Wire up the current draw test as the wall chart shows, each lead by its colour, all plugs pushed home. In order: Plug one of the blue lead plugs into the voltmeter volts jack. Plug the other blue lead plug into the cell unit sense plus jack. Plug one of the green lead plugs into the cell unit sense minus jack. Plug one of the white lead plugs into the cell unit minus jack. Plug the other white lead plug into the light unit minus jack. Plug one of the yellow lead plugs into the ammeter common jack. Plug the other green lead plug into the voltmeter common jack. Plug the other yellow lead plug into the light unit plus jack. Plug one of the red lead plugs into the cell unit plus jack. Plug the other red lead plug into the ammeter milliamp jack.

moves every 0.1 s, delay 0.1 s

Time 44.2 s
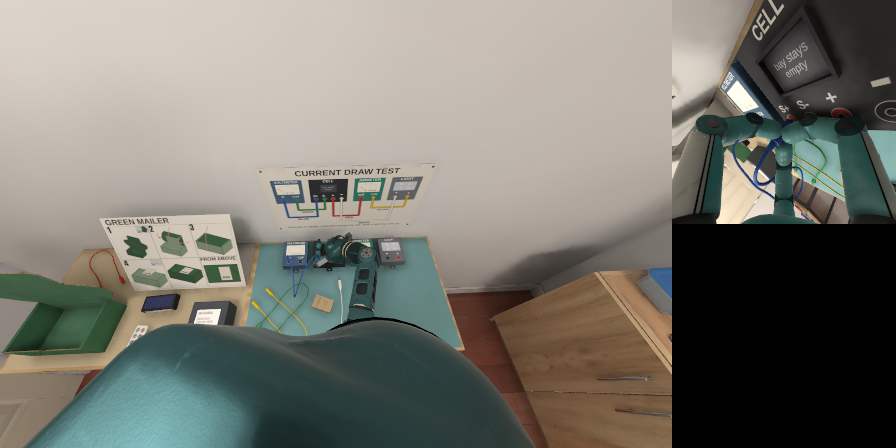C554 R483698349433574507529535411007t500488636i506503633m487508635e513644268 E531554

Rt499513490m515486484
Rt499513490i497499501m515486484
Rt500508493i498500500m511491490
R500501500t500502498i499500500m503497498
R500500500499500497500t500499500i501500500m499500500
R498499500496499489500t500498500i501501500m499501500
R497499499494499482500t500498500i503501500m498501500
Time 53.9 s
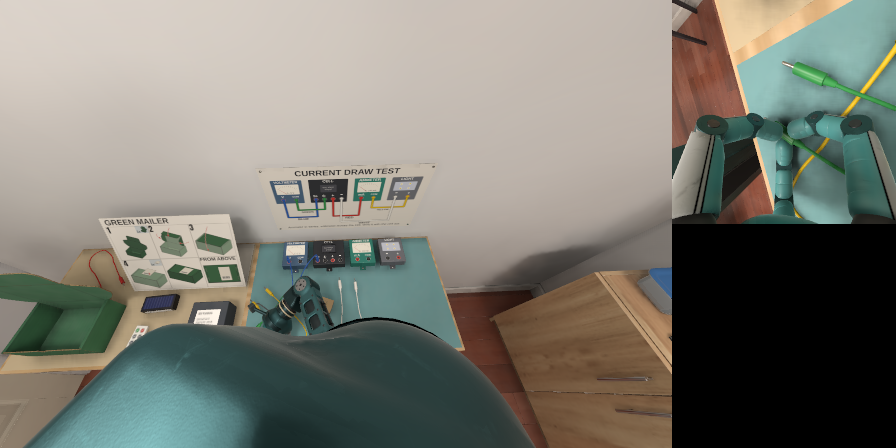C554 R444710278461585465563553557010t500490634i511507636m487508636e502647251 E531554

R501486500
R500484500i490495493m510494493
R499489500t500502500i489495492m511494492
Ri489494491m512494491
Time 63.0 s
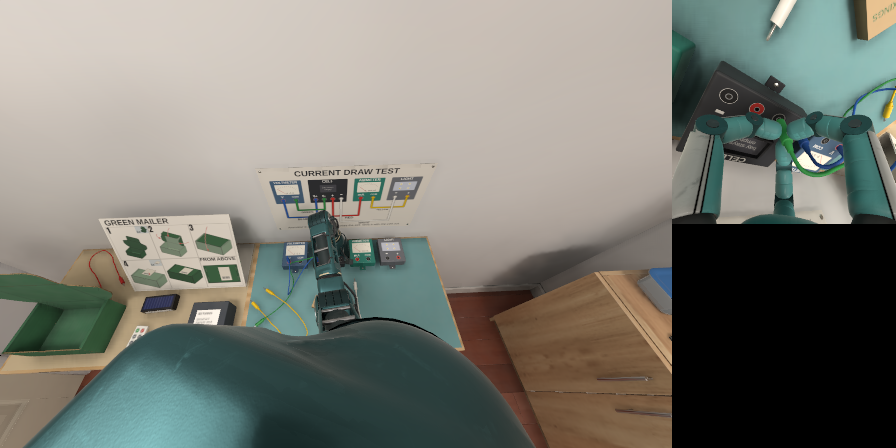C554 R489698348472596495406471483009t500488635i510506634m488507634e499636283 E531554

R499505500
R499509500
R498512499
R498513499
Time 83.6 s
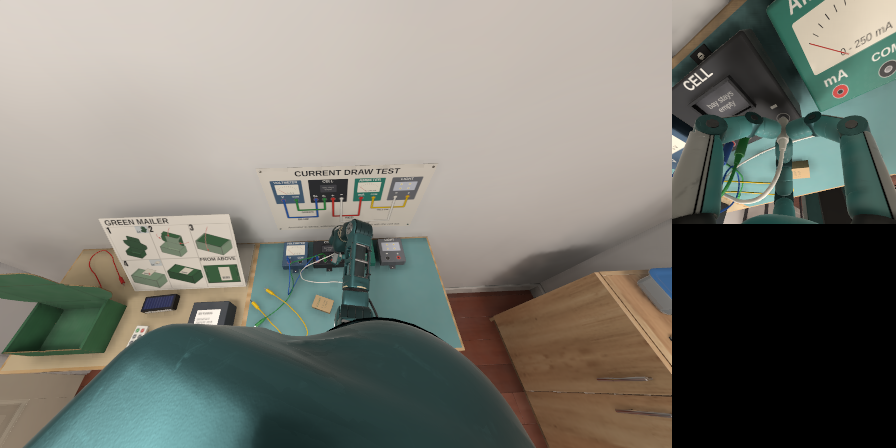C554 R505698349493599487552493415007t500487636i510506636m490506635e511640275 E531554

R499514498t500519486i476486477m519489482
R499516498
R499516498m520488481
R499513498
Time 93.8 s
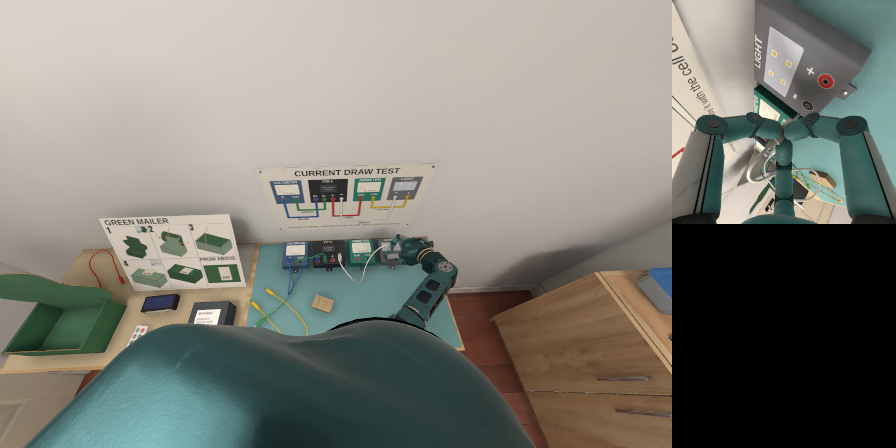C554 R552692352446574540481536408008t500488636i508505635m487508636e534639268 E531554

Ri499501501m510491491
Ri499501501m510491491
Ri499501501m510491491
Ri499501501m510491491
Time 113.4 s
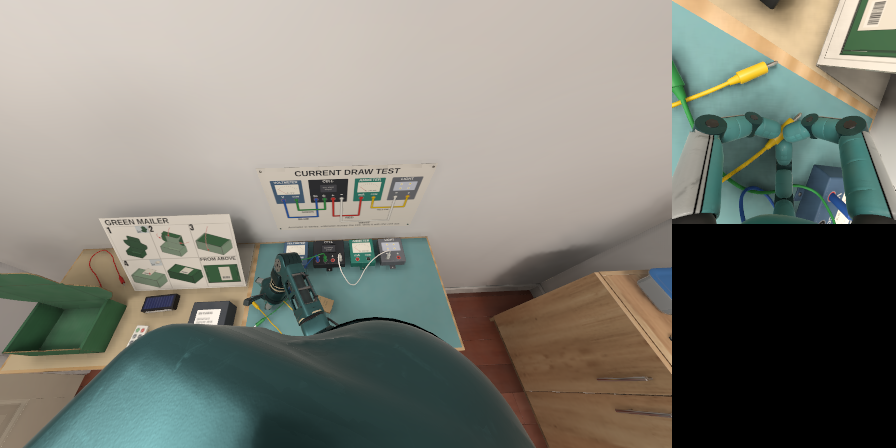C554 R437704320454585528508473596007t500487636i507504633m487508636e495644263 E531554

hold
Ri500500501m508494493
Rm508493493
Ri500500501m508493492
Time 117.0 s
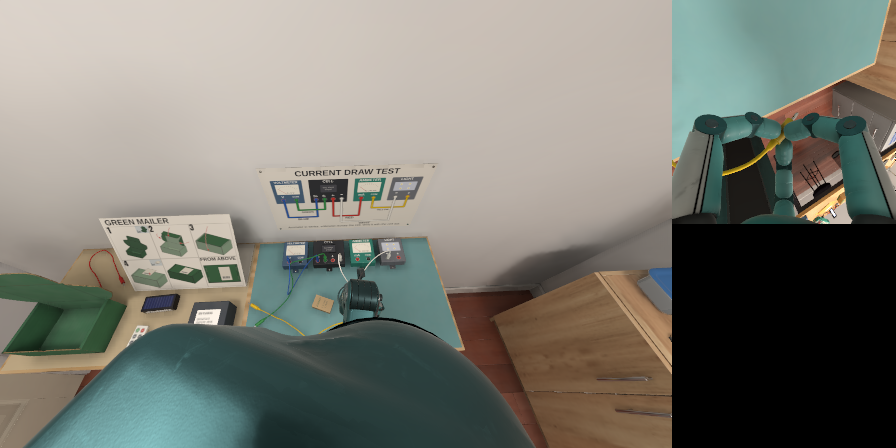C554 R531679287538590478556459428008t500487636i508505635m487508635e504647229 E531554

R567492502505525494500m511488488
R565490510508523496500m511488488
R552488528512517501500t499509492i498499499m511488488
R536487547516511505500t499509492m511488488
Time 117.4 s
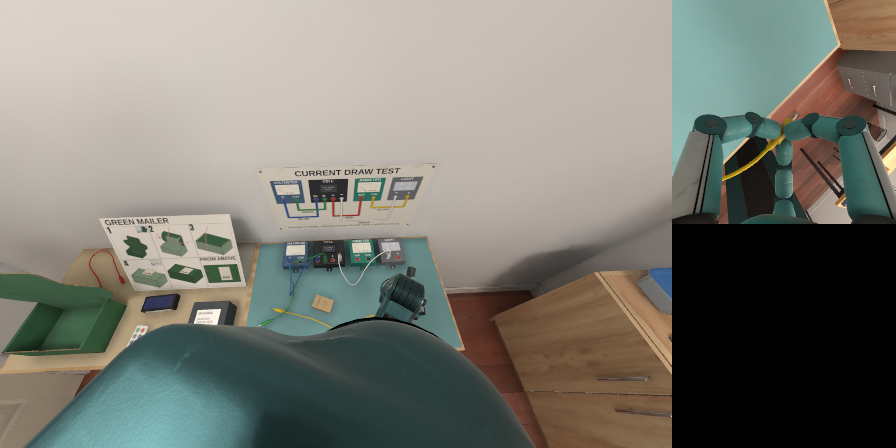C554 R554676289534590474529464412008t500487636i508505635m487508635e506648238 E531554

R518486560518506508500t499509493i499499500m510489489
R502487564518503510500t499509493i498499500m510489489
R487489563517501513500m511488488
R478492561516501515500m512488488
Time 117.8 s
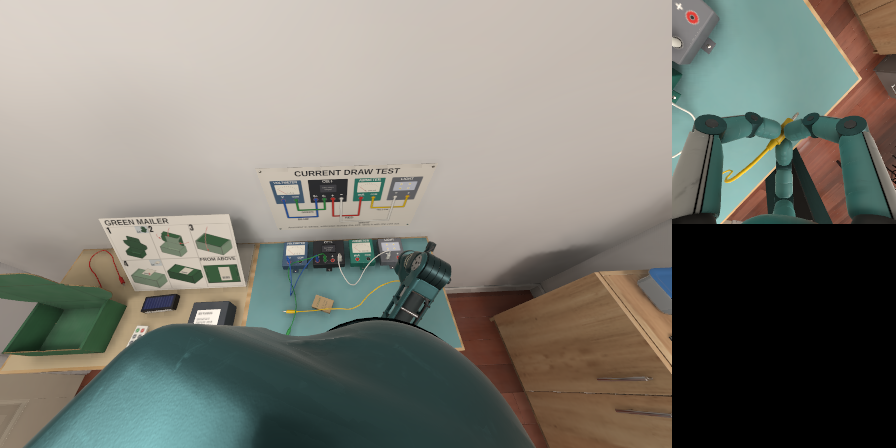C554 R559671313520598495524490404008t500487636i508505635m487508635e516647253 E531554

R471496558515501518500m511488488
R466502555514502521500m511488489
R464511548512504523500t499509492m511488488
R465520540510506523500m511488488
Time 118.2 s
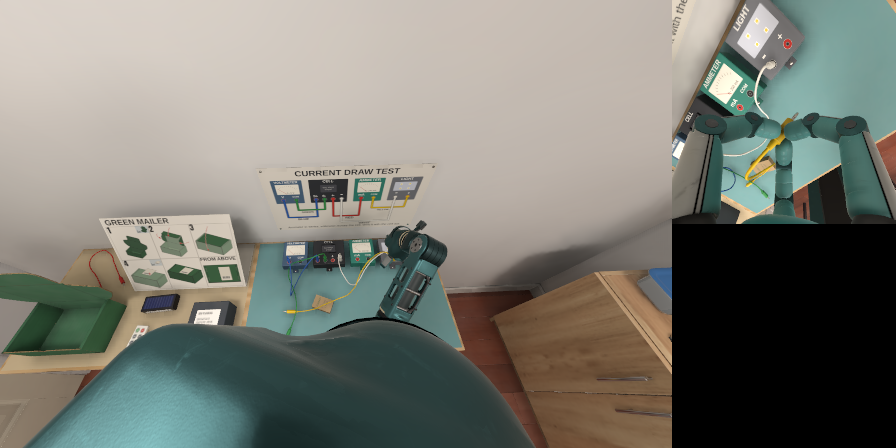C554 R546670337493599514520515403008t500487636i508505635m487508635e521644262 E531554

R471528530508508522500t499509492m511488488
R479535521506510521500t499509492m511488488
R486536513504511518500m511488488
R491533508503511514500m511488488
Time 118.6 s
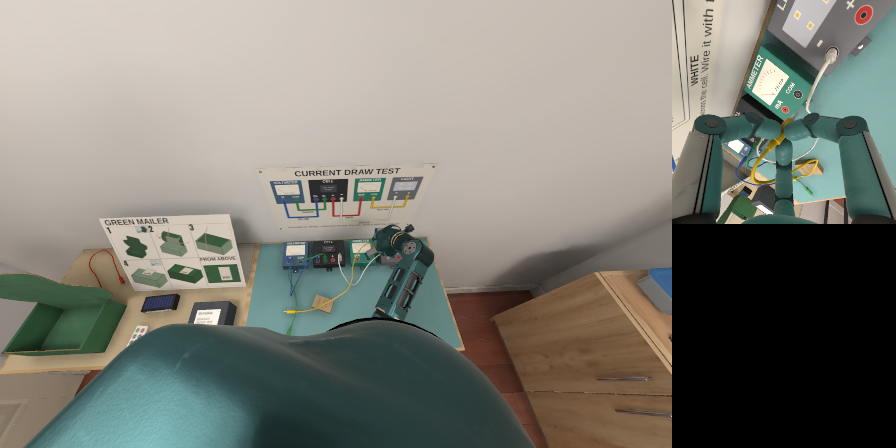C554 R535682349466591525501527404008t500487636i508505635m487507635e520644262 E531554

R495527504502509510500m511488488
R497521502501508508500t500510494i490494492m513493492
R498512501501505505500t500508496i492496494m510494494
R499505500t500507496i493496495m509495495
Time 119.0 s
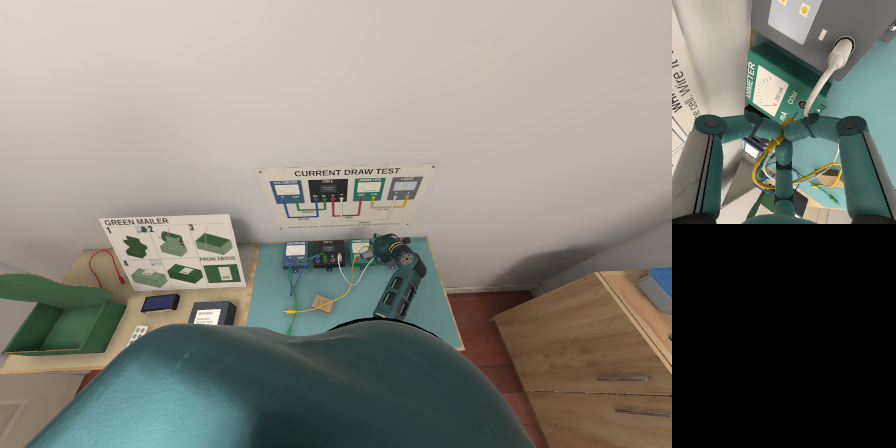C554 R532692351456584532485528405006t500487637i506503633m487507636e519645260 E531554

Rt500508495m510494493
hold
hold
R503503500
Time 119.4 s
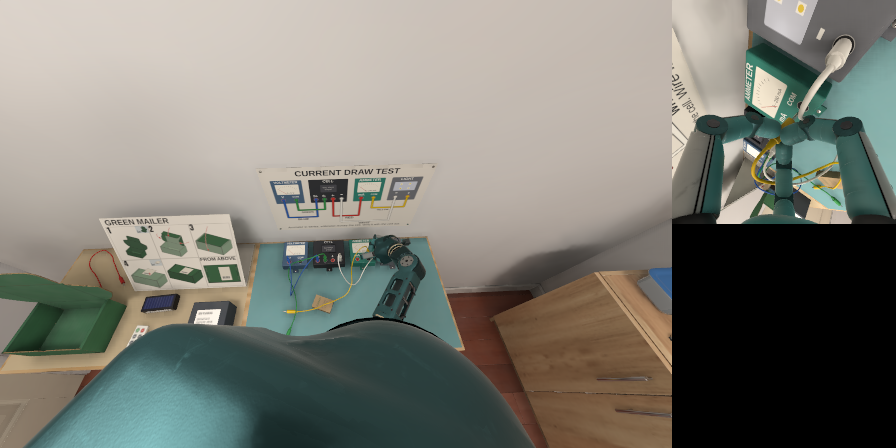C554 R532692351456584533485529406005t500488637i504502631m487507637e519645260 E531554

R506505500
R504506500
R499505500
R494505500
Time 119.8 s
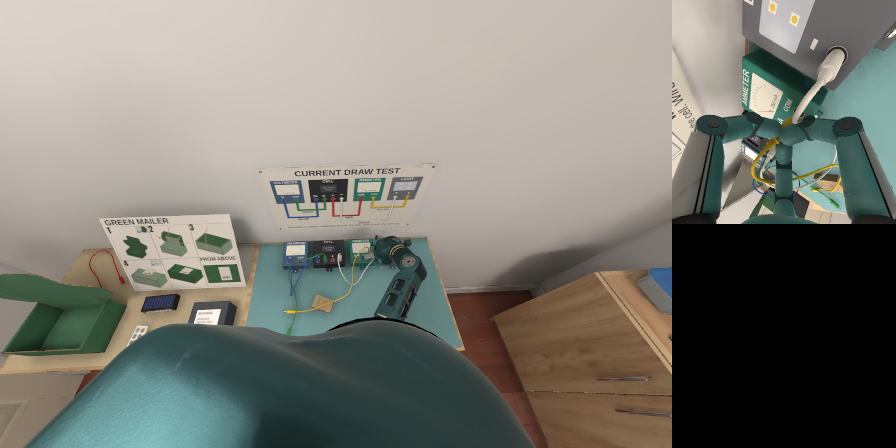C554 R534694351457584533485529406005t500488637i504502631m487507637e520645261 E531554

R493505500
R496504499
R499503500
hold
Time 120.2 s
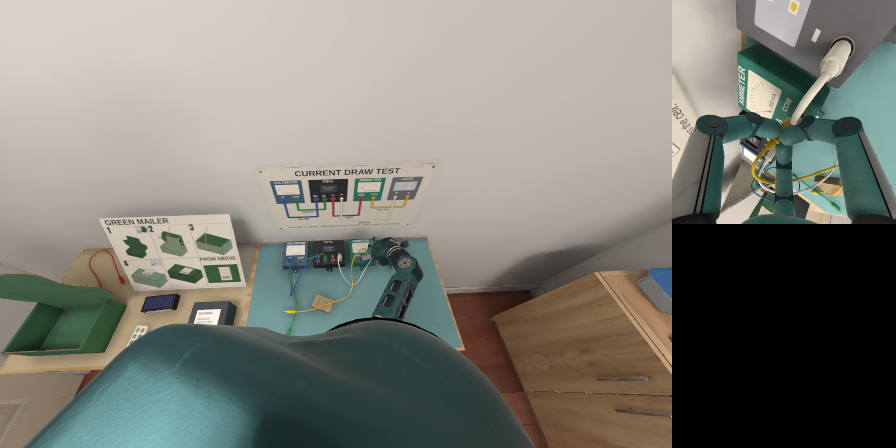C554 R532696351457584533485529406005t500488637i504502631m487507637e519645260 E531554

Rt500509493i496498498m512493491
R500502499t500510493i495497497m513493490
Rt500511492i494496496m514492489
Rt500509494i497498499m511494492
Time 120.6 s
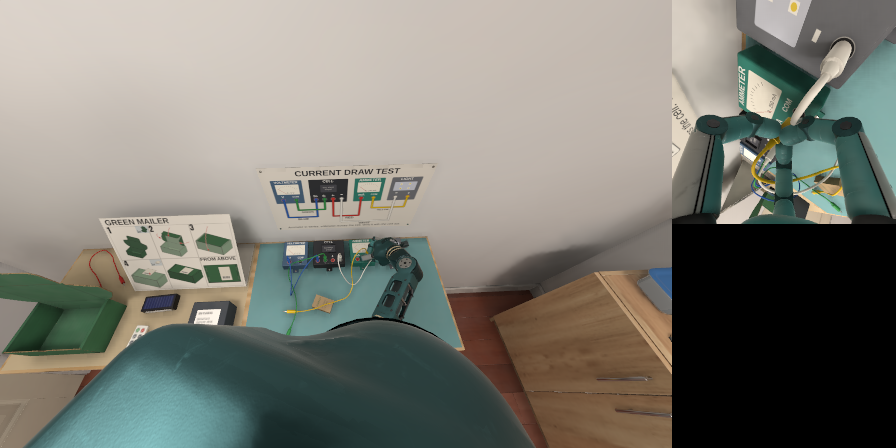C554 R532696351456584533485529406005t500488637i504502631m487507637e519645260 E531554

R501502499t500510493i495497498m513493491
R504502498t500513491i492495495m516491488
R506503497t500514489i490494493m518490485
R506505497t500515489
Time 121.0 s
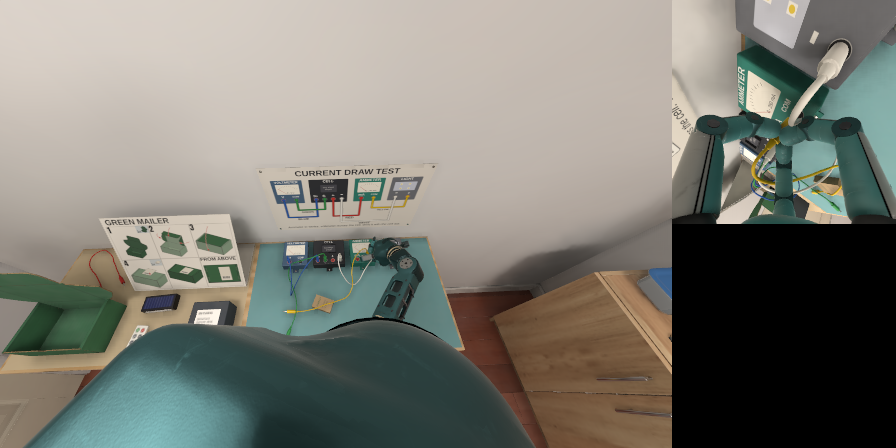C554 R533696351456584533485529406004t500487637i503502631m487507637e520645260 E531554

R505507497
R503508498
R502509498m519489484
hold
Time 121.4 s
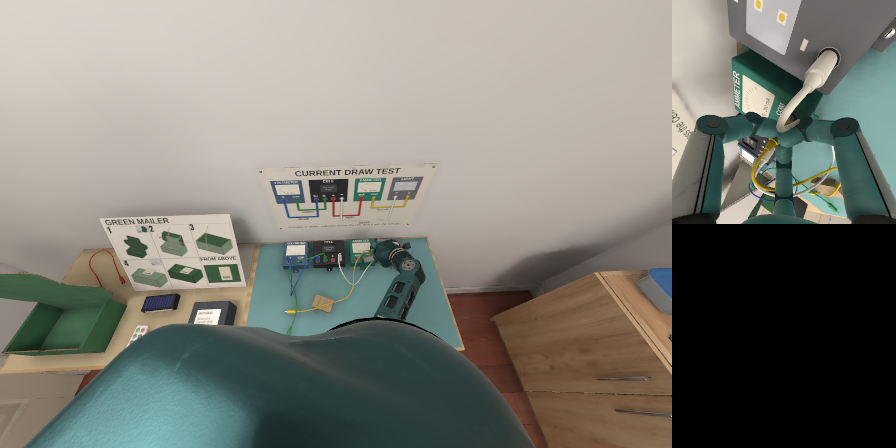C554 R534698350456584533485529406004t500487638i502501630m487507638e520645260 E531554

hold
hold
R500502500
R500500500499500498500t500513490i495497497m516491486
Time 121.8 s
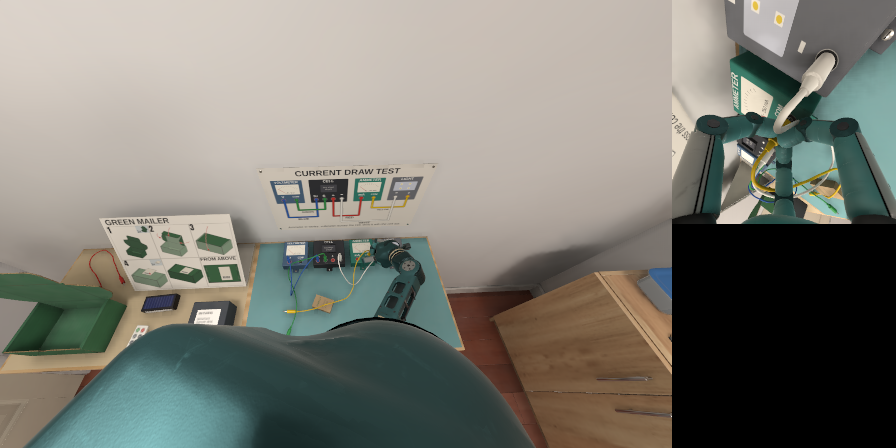C554 R534698350456584533484529406003t500487638i502501630m487507638e520645261 E531554

R498500500494500493500t500505495i503502503m508495493
R497500501489500487500t500497498i512507506m500500498
R497500501487500483500t500495499i514508507m497502499
R497500502487500482500t500495499i513507506
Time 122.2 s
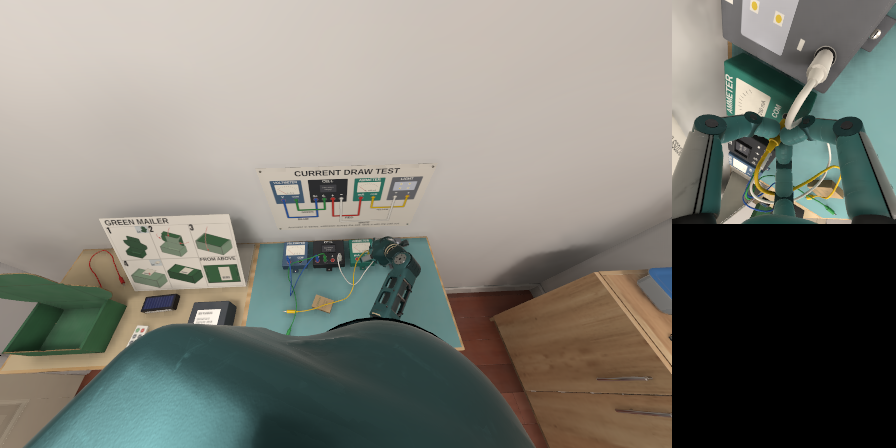C554 R533698350467591524488521403008t500486637i507504633m487507636e519645261 E531554

R496499503487500482500t500496500i506504502m496502500
R497499502488500484500t500504500i498499501m502499500
R499499501492501490500t500506500i496497500m504498500
hold
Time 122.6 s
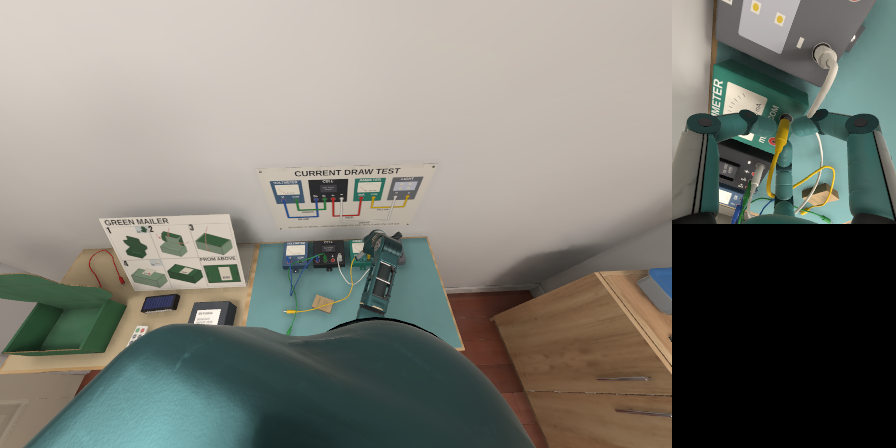C554 R533698350490599507491506401017t500484637i514508637m485509636e516644265 E531554

R500500500499500499500t500505500i495497500m504497500
Rt500499500i495497500m502499500
Rt500499500m500500499
Rt500507495i491495493m510494493
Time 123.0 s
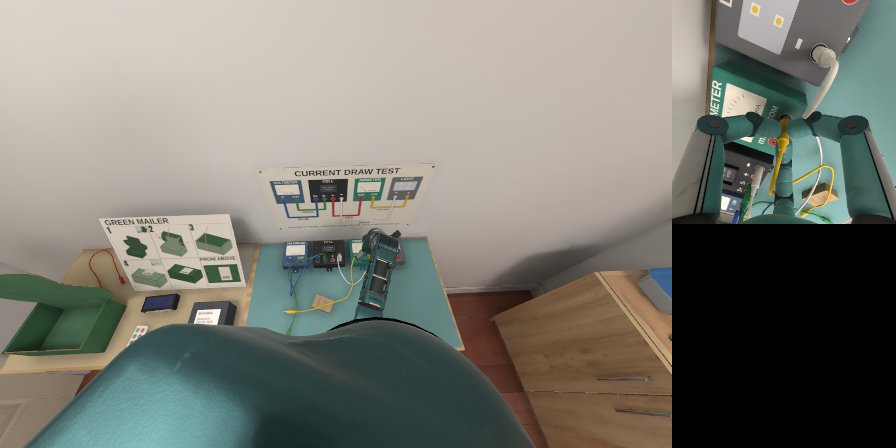C554 R533698350492599506491505401010t500486637i510506638m488507637e515644267 E531554

Rt500514491i485491486m517490486
R500501500t500515489i483490483m519489484
R500504500t500515489i482490483m519489484
R499508500t500516488i480489480m521488482
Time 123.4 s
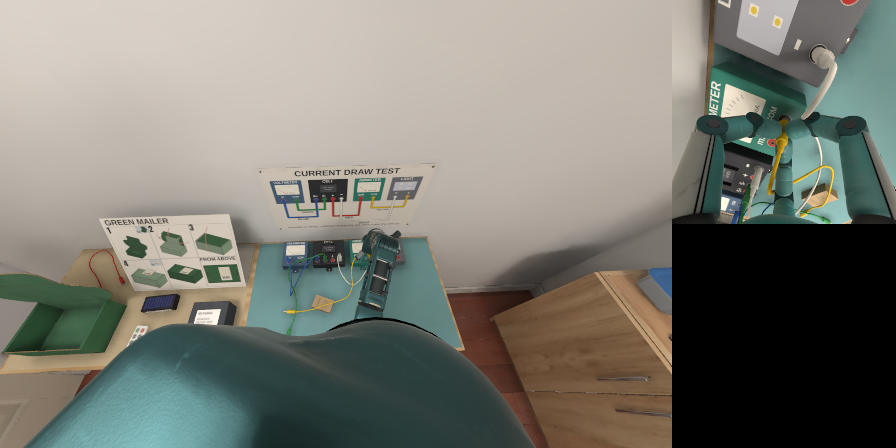C554 R533699350492599506491505401007t500488636i509505637m489506636e515644267 E531554

R499511500t500518486i478488478m522487479
R499513500i478487477m523487478
R499514500
R499513501
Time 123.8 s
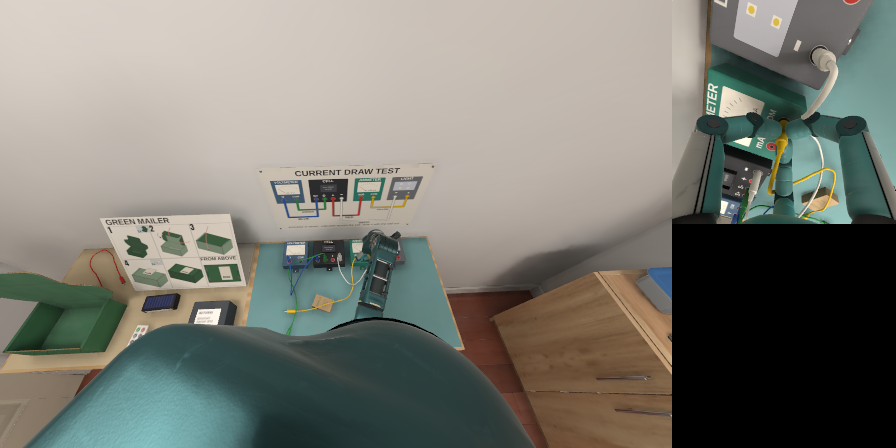C554 R533700351492599507491506401007t500488636i509505636m489506636e516644268 E531554

R499512500
R499511500
R499507500
R499503500
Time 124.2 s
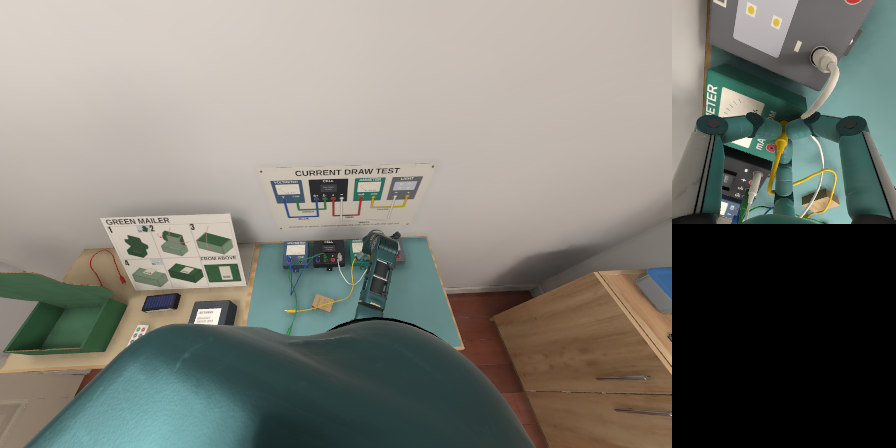C554 R534700351492599507491506401007t500488636i509505636m489506636e516644268 E531554

R499501500
R498499500
hold
R499499500
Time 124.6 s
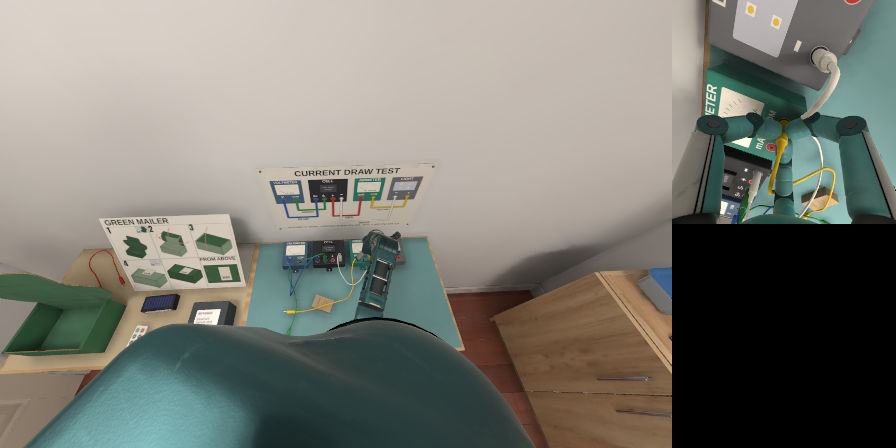C554 R533700350492600506491505401007t500488636i509505636m489506636e515644267 E531554

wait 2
Rt500517487i480488479m521488480
Rt500509493i489494489m513493490
Rt500499499i501500498m501499498
Rt500495500i505503500m497502500
Rt500495500i506504500m496502500
Rt500496501i506504501m496502501
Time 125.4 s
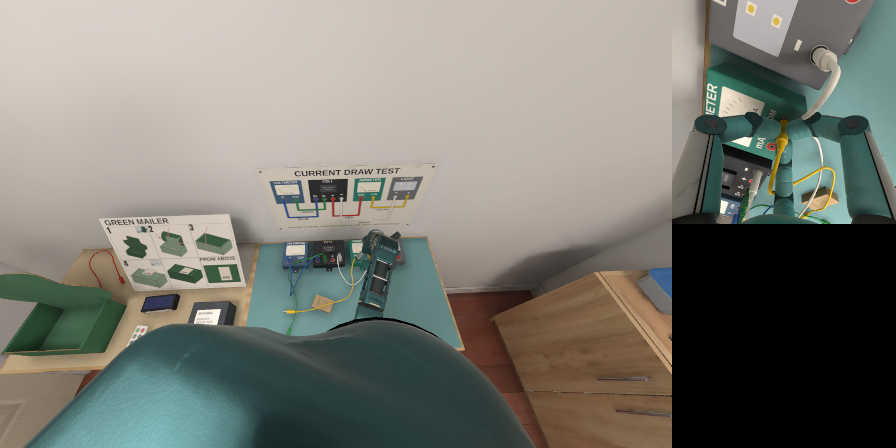C554 R533700350492599506491505401010t500486636i510506635m488507636e515644267 E531554

R500500500i503502501
Rt500500501i500500501m499500500
R500492500t500495500i504502500m495503500
R500478500t500490499i509505500m491505500
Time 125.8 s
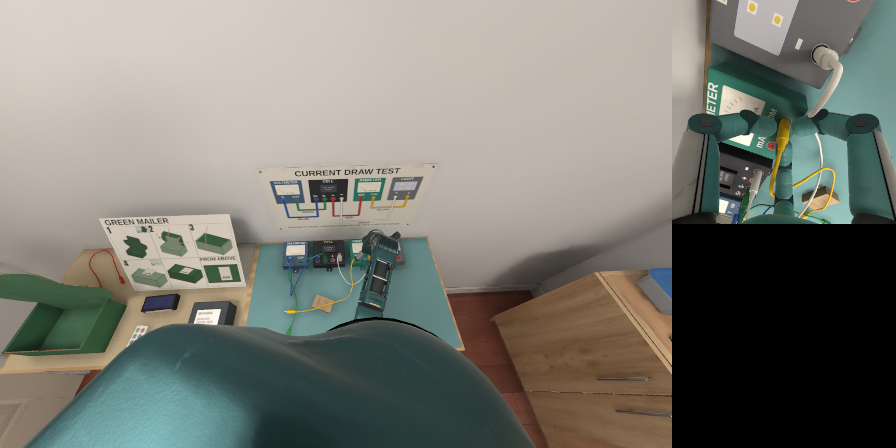C554 R533700350492599506491505401019t500482637i515509637m485509636e516644267 E531554

R500462502t500485501i514508501m486508502
R501450505501498500500
R501440506501496499500
R501434505501493498500
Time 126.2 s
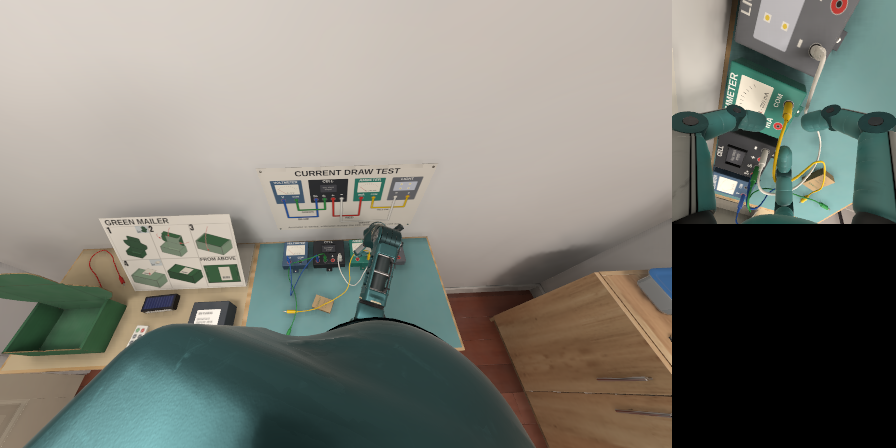C554 R533686351492599507492506401045t500469638i526515637m474515638e516643268 E531554

R495436500503488498500t500499500
R487445493507480497500
R478463488510474497500
R471484486512471499500
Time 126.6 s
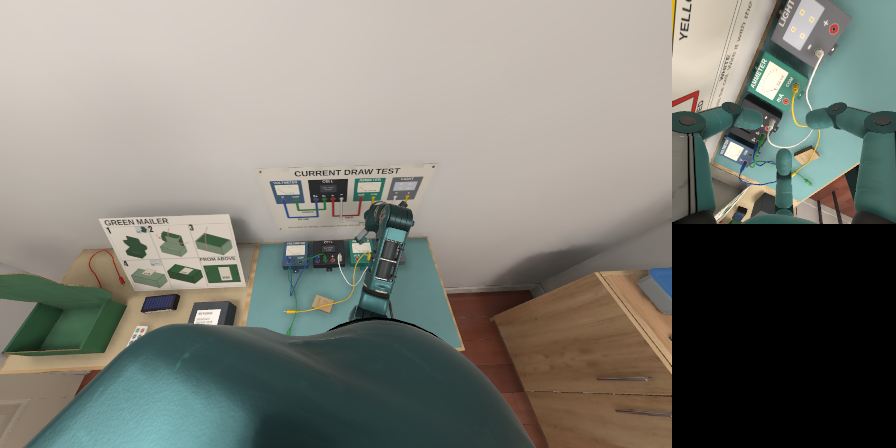C554 R530658350494599513514514402050t500467638i529517638m471517638e518641273 E531554

R463500483513469501500
R457504478513468501500
R453503472511468501500t500506499i495497499m505497499
R451502466508468500500t500511499i490494499m510494499
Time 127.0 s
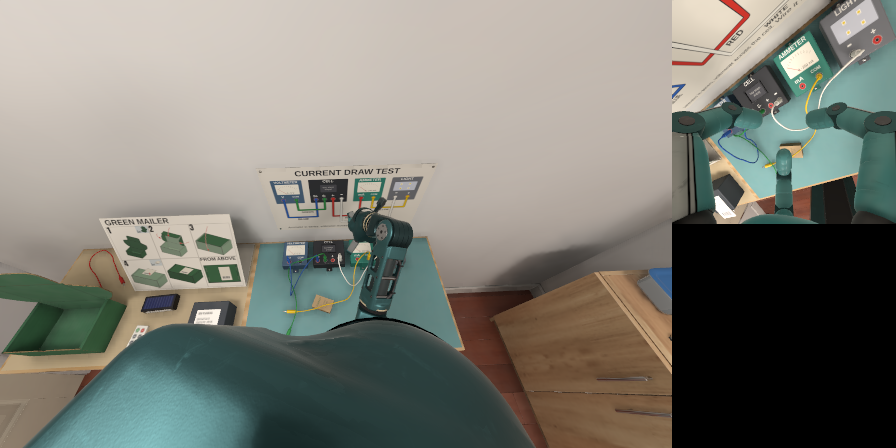C554 R516657344487596526549529418051t500467638i529517638m471517638e515644264 E531554

R451503462507467499500t500511499i490494499
R451505460507466498500t500507499i495497499m506497499
R451506460508467499500t500503499i498499499m503498498
R451508461509467501500t500506497i494497496m506496496
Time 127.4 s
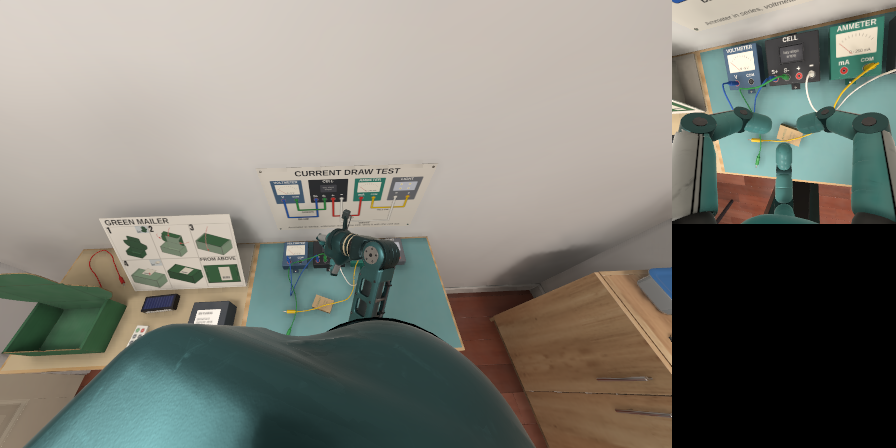C554 R493658328476593528584535458029t500478637i520511637m480512637e509648249 E531554

R451509461510468503500t500500499i498499499m503498498
R452509460510468504500t500503498i493496497m507496497
R454509459510468504500t500498502i501501502m498501502
R457509459510467504500
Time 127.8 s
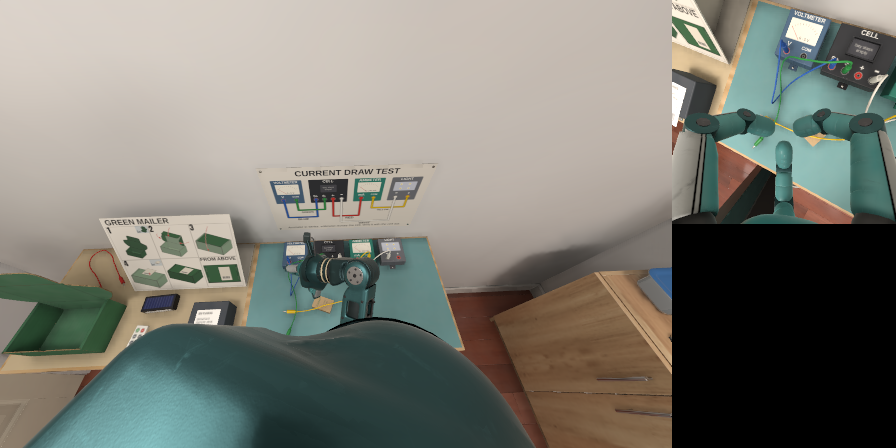C554 R475660313463588528592539499021t500480635i517510635m484509634e507648239 E531554

R459510459510467504500
R461512460509468503500
R463513461509469503500t500499500
R466514464509471504500
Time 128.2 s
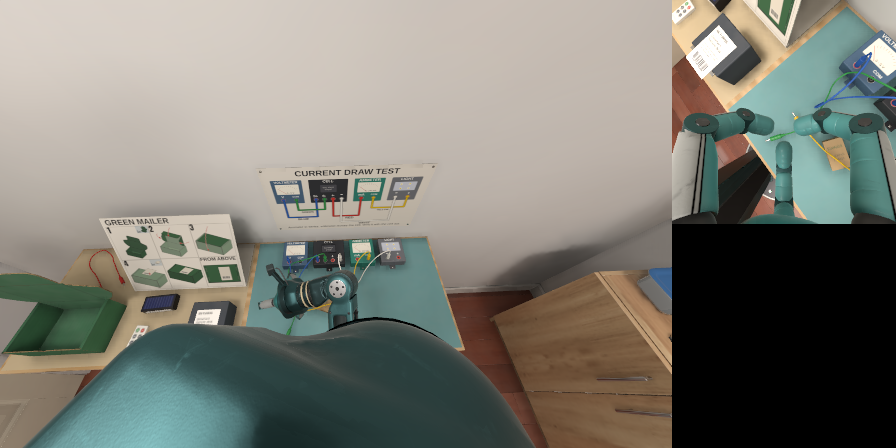C554 R456665294447583519577539550025t500480637i518510636m482510636e508648231 E531554

R470515467508474504500
R474515470506477504500
R478513473505480503500
R481511478505483503500
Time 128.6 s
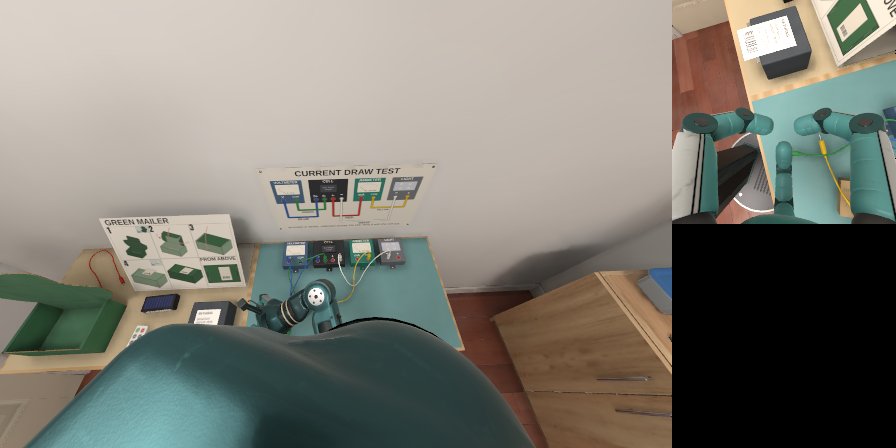C554 R445670282439579509555535576025t500479637i518510636m482510636e510647230 E531554

R484509482504485503500
R488508486503488502500
R492505490502492501500
hold
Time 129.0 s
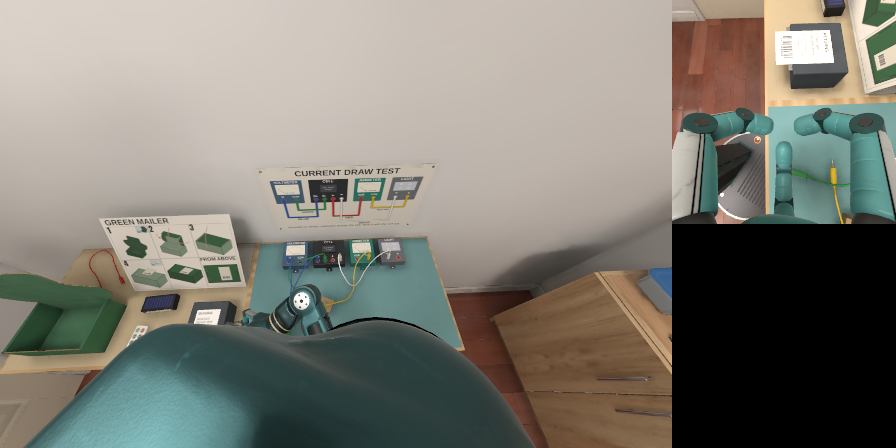C554 R438674274435576500536531588025t500479637i518510636m482510636e511648232 E531554

hold
hold
R500498500
R500491500e500491500
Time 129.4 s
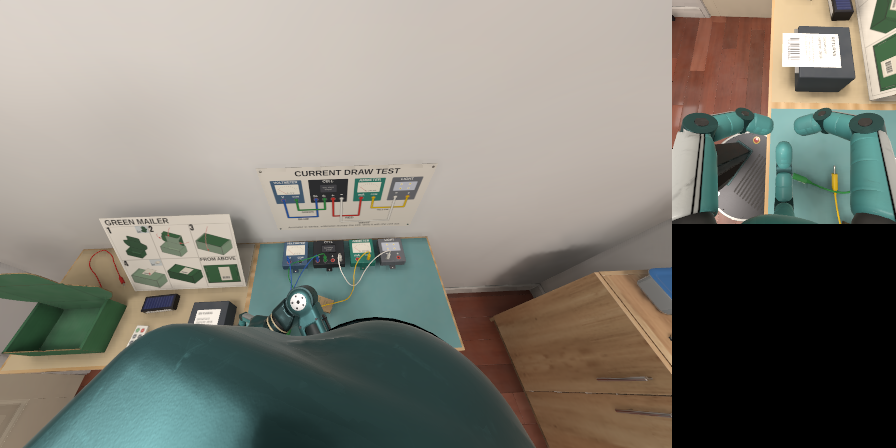C554 R437674273435576499534531589025t500479637i518510636m482510636e511648232 E531554

R500483500e500482500
R500478501e500477500
R500480500e500478500
R500486500e500484500
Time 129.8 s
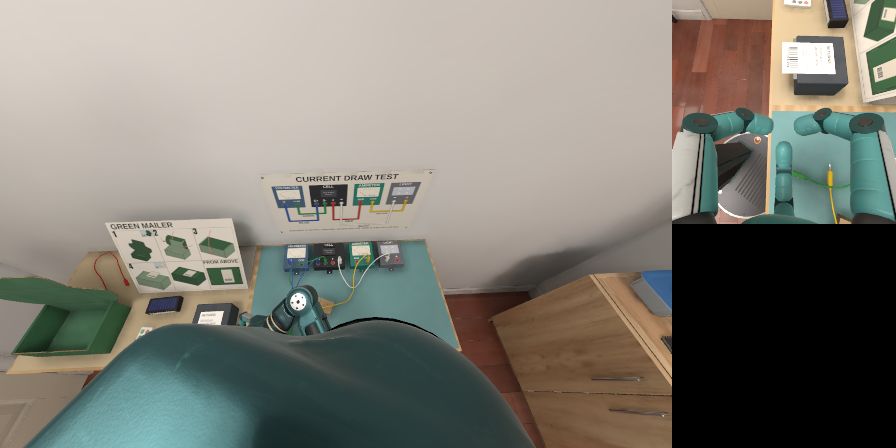C554 R437674273435576499534531589025t500479637i518510636m482510636e511649232 E531554

R500494500
R500499500
hold
hold
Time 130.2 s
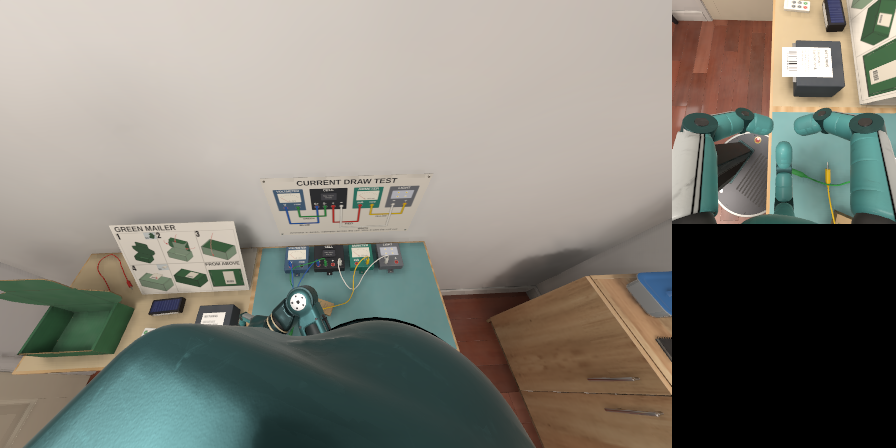C554 R437674273435576499534531589025t500479637i518510636m482510636e511648232 E531554

hold
B506500500
B520500500
B535500501
B543500501
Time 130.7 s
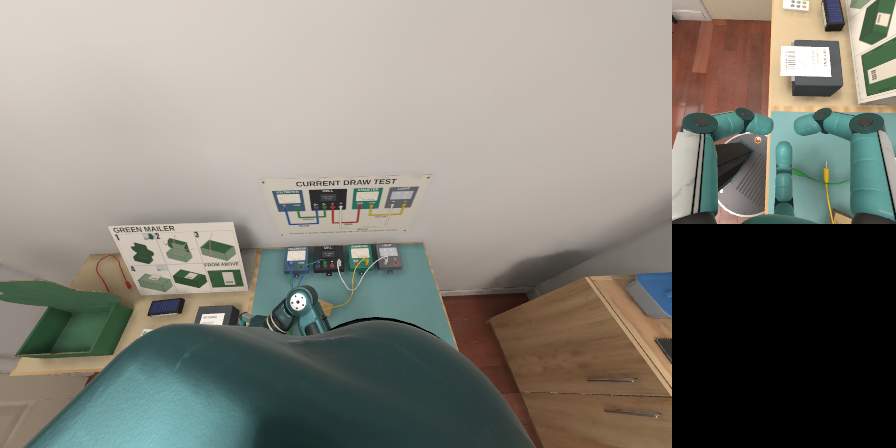C554 R438674274435576499534530589025t500479637i518510636m482510636e514648237 E531554

B541500501
B529500501
hold
hold
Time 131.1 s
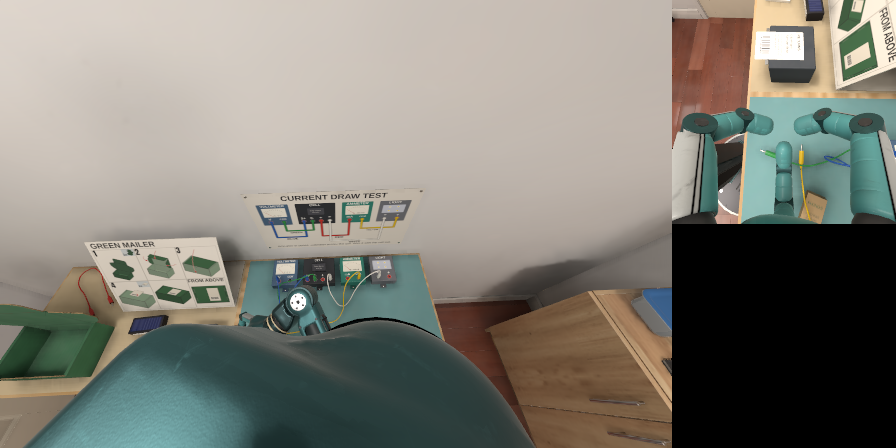C555 R436674271434576498534532589025t500479637i518510636m482510636e509647229 E531554

hold
hold
hold
hold
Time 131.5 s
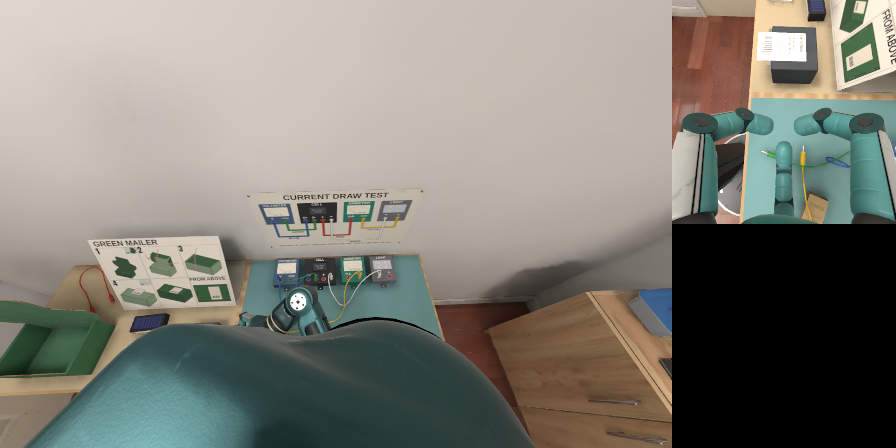C554 R437674274435576499534530589025t500479637i518510636m482510636e512648234 E531554

hold
hold
hold
hold
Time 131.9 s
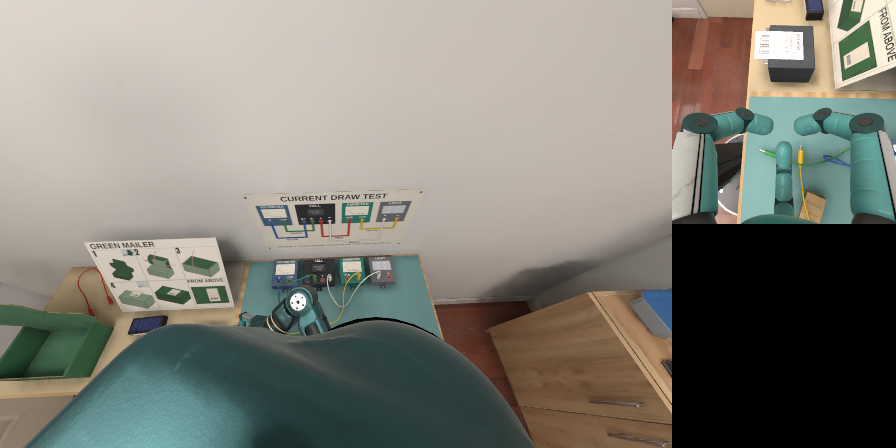C554 R437674273435576498534531589025t500479637i518510636m482510636e511648232 E531554

R502496501496500498500
R504496502492500495500
R506517500486500490500
R507544495482500486500
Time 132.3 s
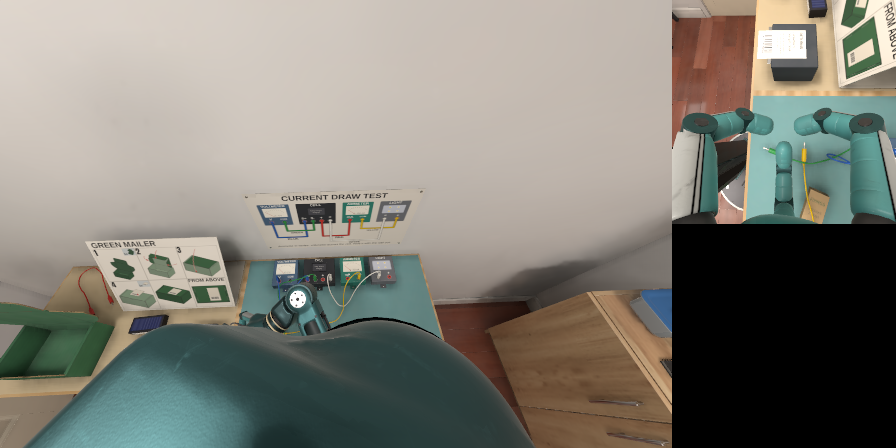C554 R437673273437578495535534587025t500479637i518510636m482510636e510648234 E531554

R509557493480500484500
R510556493481501484500
R513549494483501485500
R514541494485500487500
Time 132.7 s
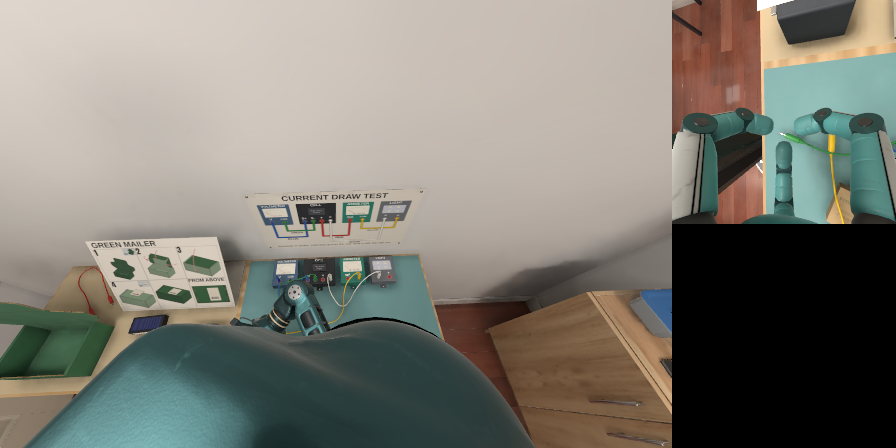C554 R442696270457585470546549574025t500479637i518510636m482510636e506648243 E531554

R511536495490499490500
R507533497495499494500
R504528498498500497500
R502521498
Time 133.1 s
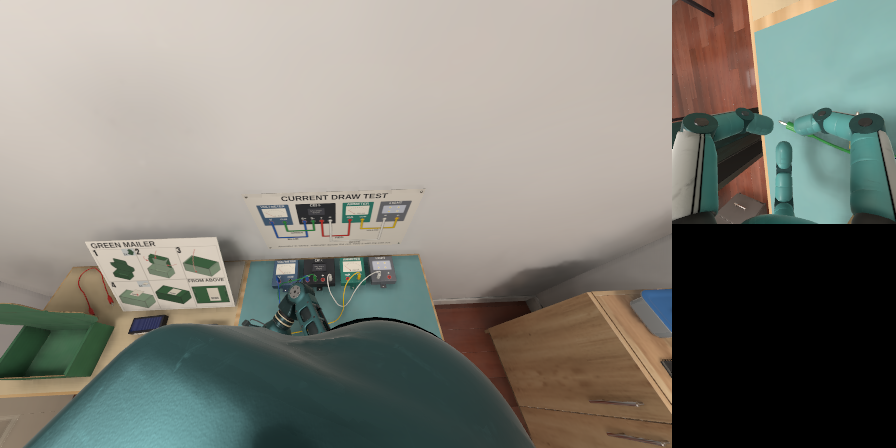C554 R446710267467585458551553568025t500479637i518510636m482510636e503648248 E531554

R501512499
hold
hold
hold
